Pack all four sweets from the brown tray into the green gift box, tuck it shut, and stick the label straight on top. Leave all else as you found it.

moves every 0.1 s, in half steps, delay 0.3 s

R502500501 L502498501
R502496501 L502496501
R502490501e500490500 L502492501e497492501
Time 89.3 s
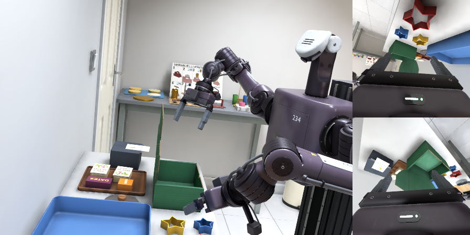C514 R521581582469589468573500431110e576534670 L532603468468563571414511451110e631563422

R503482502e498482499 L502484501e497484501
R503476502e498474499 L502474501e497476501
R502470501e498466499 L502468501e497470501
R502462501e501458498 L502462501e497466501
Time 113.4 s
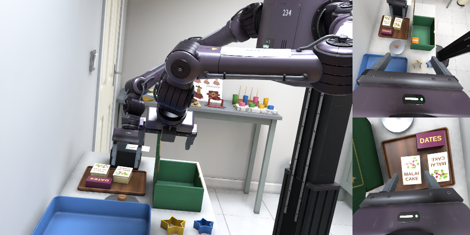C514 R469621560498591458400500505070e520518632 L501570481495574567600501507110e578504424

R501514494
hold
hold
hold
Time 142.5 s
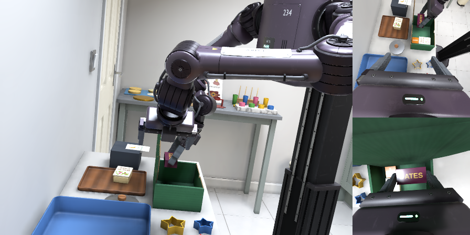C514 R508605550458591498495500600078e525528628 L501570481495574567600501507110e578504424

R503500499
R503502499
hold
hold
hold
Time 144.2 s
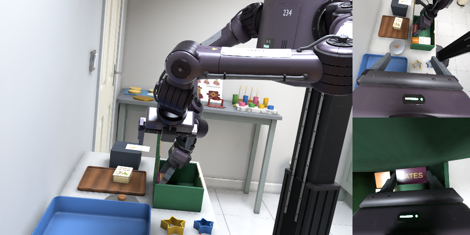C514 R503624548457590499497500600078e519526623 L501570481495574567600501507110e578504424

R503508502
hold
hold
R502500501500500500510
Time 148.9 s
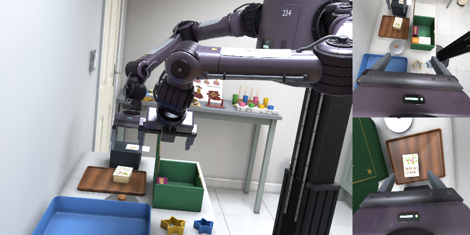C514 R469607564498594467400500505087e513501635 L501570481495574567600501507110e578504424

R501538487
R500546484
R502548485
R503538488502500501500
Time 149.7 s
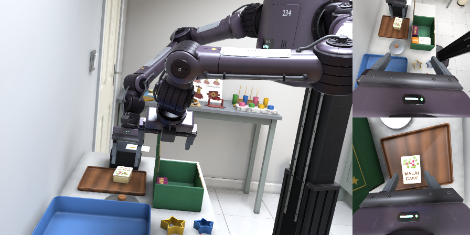C514 R469620561498595468400500505070e511508628 L501570481495574567600501507110e578504424

R502520492
R502510497
hold
hold
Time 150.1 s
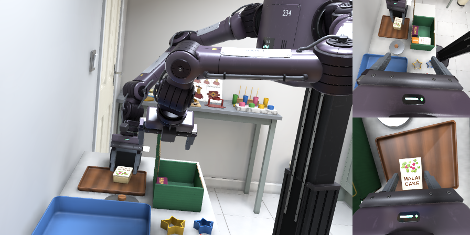C514 R469626558498595468400500505070e510512623 L501570481495574567600501507110e578504424

hold
hold
R502498501
R501498503
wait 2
R503496499500500500496
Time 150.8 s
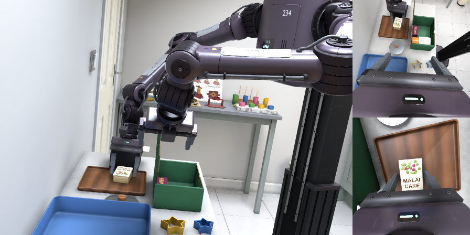C514 R469628558498595468400500505070e510513622 L501570481495574567600501507110e578504424

hold
R500498500
hold
hold
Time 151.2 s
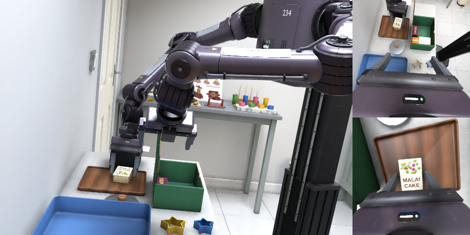C514 R469627558498595468400500505070e510513622 L501570481495574567600501507110e578504424

hold
hold
hold
R504498500500500500496
hold
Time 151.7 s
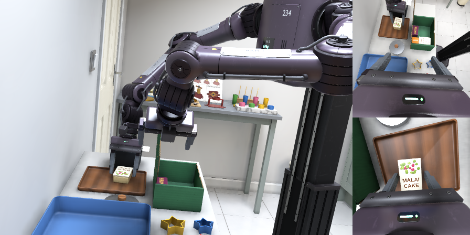C514 R468627558498595468400500505070e510513622 L501570481495574567600501507110e578504424

R502498501500500500496
hold
R503498499500500500496
hold
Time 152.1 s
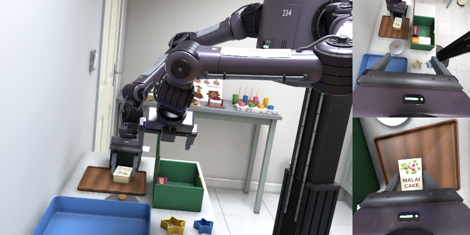C514 R469627558498595468400500505062e510513622 L501570481495574567600501507110e578504424

R503498499500498500496
hold
hold
R502478501e495486501
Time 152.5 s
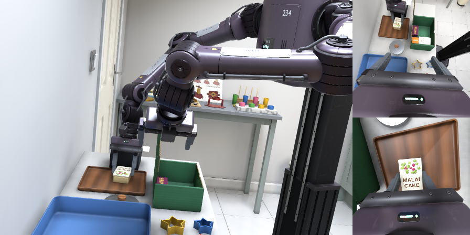C514 R469627558498595468400500505056e510513622 L501570481495574567600501507110e578504424

R502450501e495472516
R501426510500506500500e501462533
R501414522500512500500e508458545
R497408536500518500500e517456553
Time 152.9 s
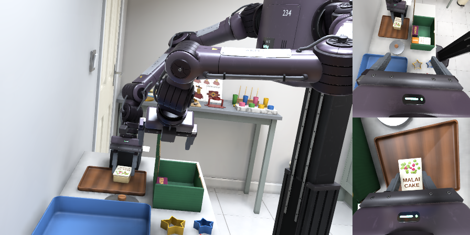C514 R469626558499595468400500505056e510511623 L501570481495574567600501507110e578504424

R496406549500524500500e526456558
R498408557500528500500e535456561
R502410562498530499500e538460556
R514424565498532499500e549460558
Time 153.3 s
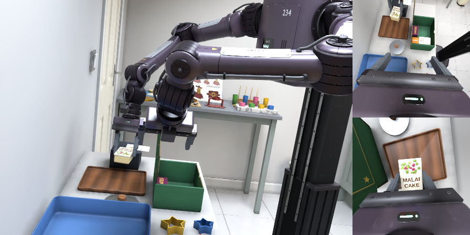C514 R468608563495595468401500513056e512502634 L501570481495574567600501507110e578504424

R532446571500536500500
R552474572500536500500
R572502570500534500500
R580520565500532500500
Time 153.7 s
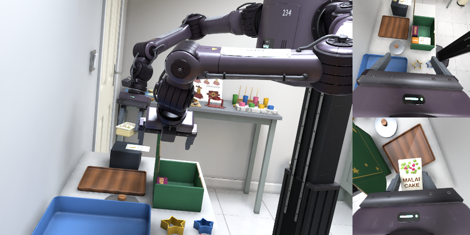C514 R468589576488595470407500536056e523492648 L501570481495574567600501507110e578504424

R584532558500530500500
R585538545500532500500
R586538532500534500500
R582532508500536500500
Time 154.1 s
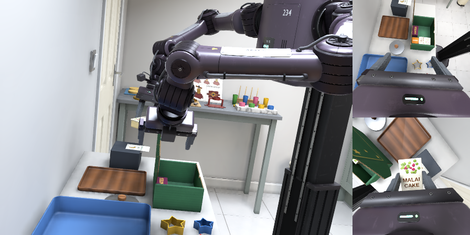C514 R482588592481595474420500560056e539485660 L501570482495574567600501507110e578504424

R574526482500536500500
R562520451500536500500
R550514425500536500500
R540508407500534500500
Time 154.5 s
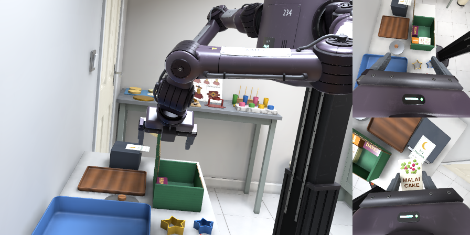C514 R500596600474595480439500579056e548481664 L501570482495574567600501507110e577504424

R533502400500530500500e413572440
R528500397500528500500e403578417
R525500398502528501500e406594396
R521500419500524500500e442590406
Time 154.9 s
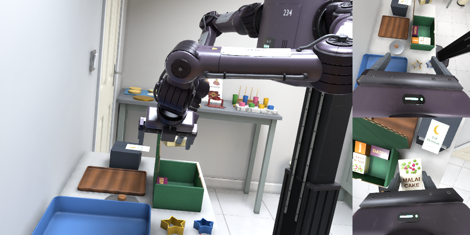C514 R512600585470595488463500593056e538490659 L501570481495574567600501507110e577504424

R513496447500516500500e473568432
R512498465500512500500
R511500471500510500500
R510500469500508500500e500548453
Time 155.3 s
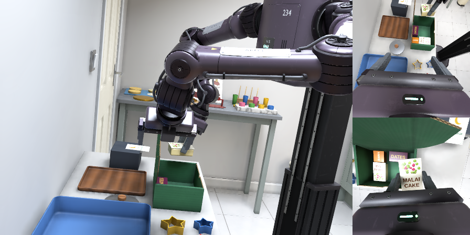C514 R517600563468595494482500598056e520509640 L501570481495574567600501507110e577504424

R509498466499508502500e538578465
R511510471500510500500e554582477
R510528480500508500500e541552483
R506528487502504501500e520524491
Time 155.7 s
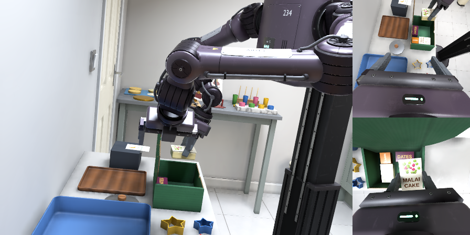C514 R519600556468595496489500599056e518520629 L501570481495574567600501507110e578504424

R502514497e507506497
Re499498502
hold
hold
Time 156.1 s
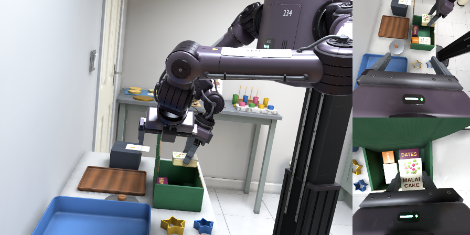C514 R521605550468595499495499600056e528532625 L501570481495574567600501507110e578504424

R504522498e503500511
R504548498e501492517
R503556499e487484511
R498554499497500501500
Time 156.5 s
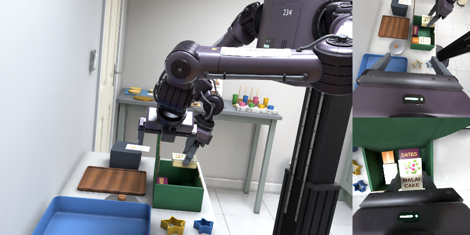C514 R521605550468595499495499600056e528532625 L501570481495574567600501507110e577503424

R497550501
R499542502
R502534501
R502526501
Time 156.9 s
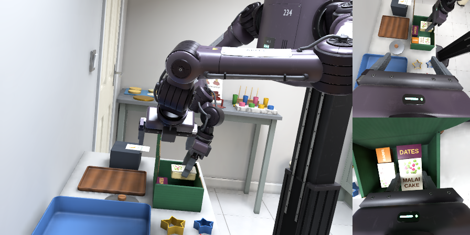C514 R521617550467595499495499600056e526530627 L501570481495574567600501507110e577503424

R502522501
R500518500
R502510501
R502502501
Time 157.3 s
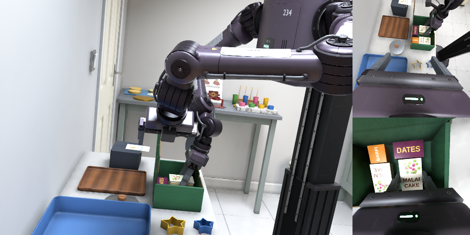C514 R520625550467595498495500600056e524529625 L501570481495574567600501507110e577503424

hold
hold
hold
hold
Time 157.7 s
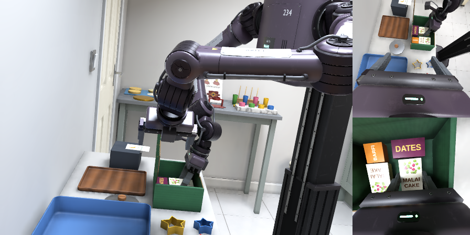C514 R520628550468595498495500600056e524529624 L501570481495574567600501507110e577503424

R502500501
R503502502
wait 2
R503502502500500500510 L502498501500500500460
R503502502500500500507 L502498501500500500460
L503498502500500500460
R502500501
L502498501500500500460
L502498501500500500460
L502498501500500500460
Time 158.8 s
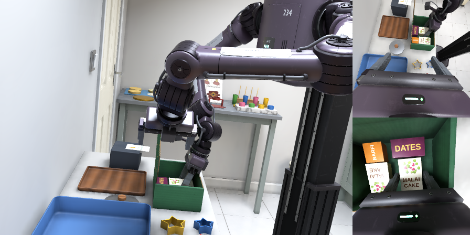C514 R520628550468595498495500600066e524529624 L501570481495574567600501507108e577503424

L503500502500500500460
L503500502499500502472
hold
L502498501500500500500
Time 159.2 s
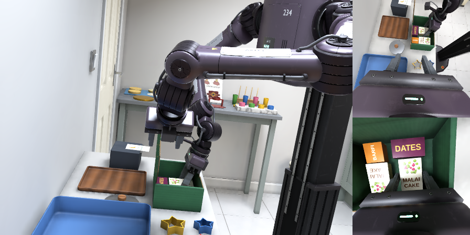C514 R520628550468595498495500600063e524529624 L501570481495574567600500507050e577503424

hold
R502488501 L501506510
R502464501e502498508 L503522523
R503442502e508498514 L503538537
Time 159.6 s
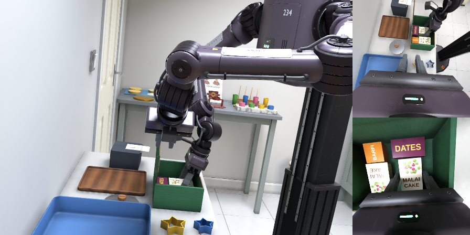C514 R520628550468595498495500600063e524529624 L501570481495574567600501507022e577504424

R508426502e525510517 L500552549
R512418507500496500500e543520526 L499552551
R508412517498490503500e546514533 L501540540
R502428527497484505500e525482548 L502522524
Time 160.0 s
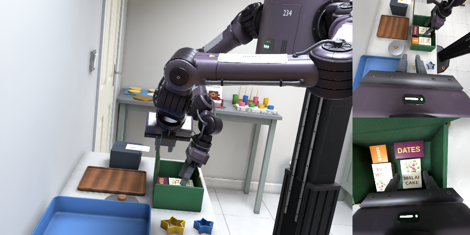C514 R520621550468595498495500600063e525529626 L501575486495574567600501506022e576506426

R494458534497476505500e492434563 L501508510
R487480537494470506500
R482486541493468507500 L502500501
R481484542493466507500
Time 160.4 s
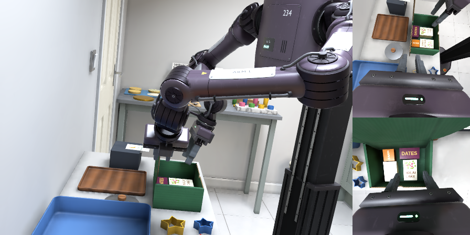C514 R522604552467594495489502599063e532529635 L501584494495574567600501506022e574511430

R483482543491464506500
R485480544490464508500
R485480544492464509500
R486482543492464509500
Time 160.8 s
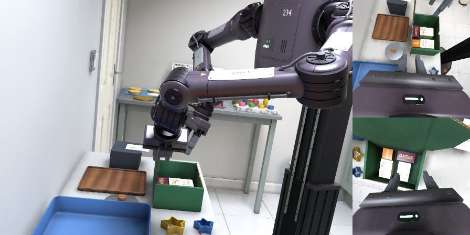C514 R518599561465592482464505593063e531507650 L500585495495574567600501507022e573511430

R484482542493464507500
R483482543493464507500
R486482543493464507500
R487482544493466507500
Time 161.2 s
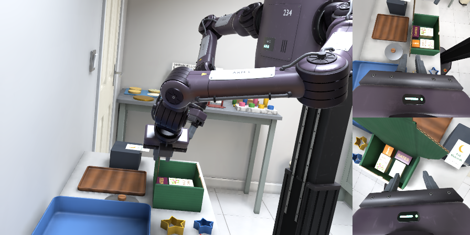C514 R514595571467588466439508579063e540490660 L501584495495574567600501507022e573511430

R487482541493466507500
R484484537491464506500
R482484529491464506500
R480486518493466507500
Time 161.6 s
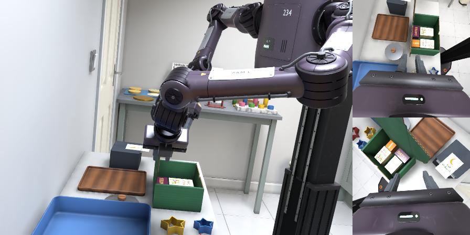C514 R510591581473584453420507559063e548478664 L500585495495574567600501507022e573511430

R475488506493466507500
R474488496493464507500
R472490488493466507500
R471492482493468507500
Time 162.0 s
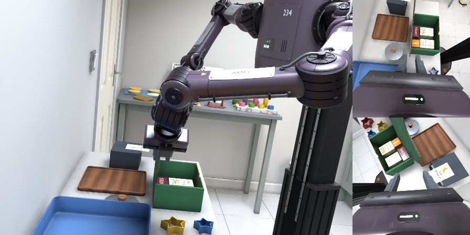C514 R505588588483580442406505535063e551474664 L500585495495574567600501507022e573511430

R477494484494474506500
R486494489496480502500
R494496494499490502500
L504498498
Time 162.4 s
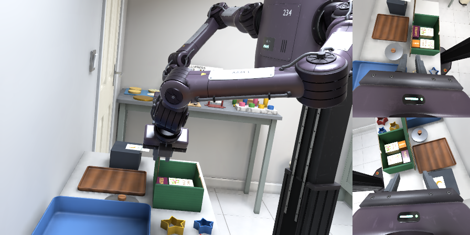C514 R498586586495575435400501509063e547479663 L500585495495574567600501507022e573511430

hold
hold
hold
hold
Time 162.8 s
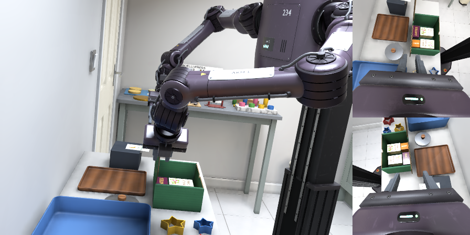C514 R496585585500574433400499499063e544481663 L500585495495574567600501507022e574511430

hold
R504498498
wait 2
R502500497500500500460 L503502502
R501510487499496502500 L501512510
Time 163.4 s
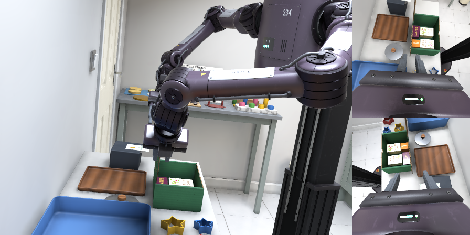C514 R496585585500574433400499499063e544481663 L500585495495574567600501507022e573511430

R498522476499494502500 L500524519500502500500
R499528471500496500500 L499528525
R500528474502498501500 L499528525501502503500
R503526476 L503524523
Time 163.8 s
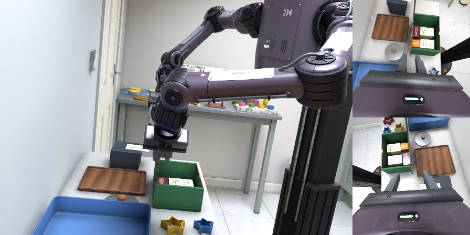C514 R496586584500574433400499499063e543483662 L500585495495574567600501507022e573512430

R506520478 L505522519
R507510485 L504512512
R503502495 L503502502
hold
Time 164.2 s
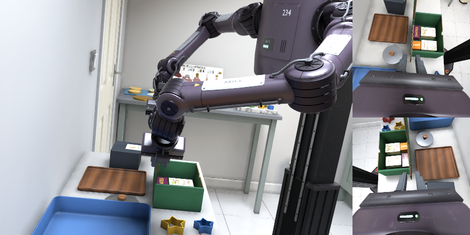C514 R495593578502574433400499496023e539489660 L500592501496574567600502505022e571515434

hold
hold
hold
R503498499500500500477 L503498499500500500478
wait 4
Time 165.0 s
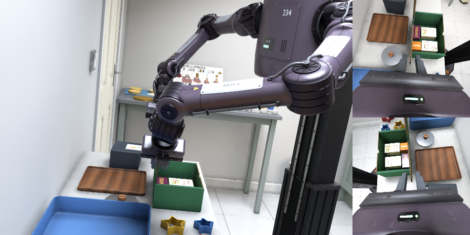C514 R496595576502574433400499496023e538491659 L500594503495574567600502505022e570516435

hold
hold
hold
R504498498500504500500 L505500499500496500500
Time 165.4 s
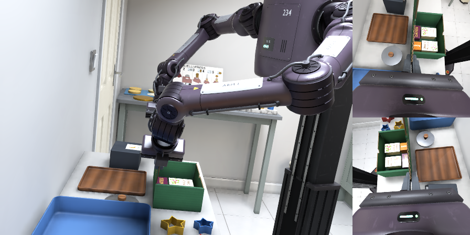C514 R496595576502574433400499496003e538491659 L499594503495574567600502505002e570516435

R508498498500510500500 L507500500500490500500
R511500497499518502500 L512500500500482500500
R515500498499526502500 L514500499500474500500
R518498497500532500500 L518500502500468500500
R519500495500534500500 L517500503502464501500
